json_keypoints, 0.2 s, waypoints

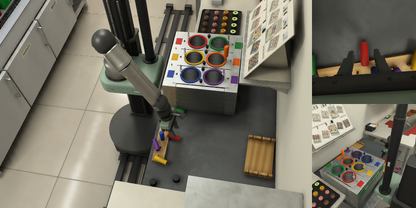R 350 360 80, 2 24 -97, 99 -10 0, 40. Base. Camera 1207 606 1501, -56 -21 -80, -21 97 -11
{"arm": {"points": [347.6, 330.6, 196.4, 320.2, 363.0, 80.2, 380.1, 356.8, 80.0]}, "base": [0.0, 0.0, 0.000]}

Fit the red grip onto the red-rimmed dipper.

{"arm": {"points": [345.8, 328.4, 186.5, 318.7, 360.7, 70.2, 378.5, 354.4, 70.1]}, "base": [0.5, 0.0, 0.000]}
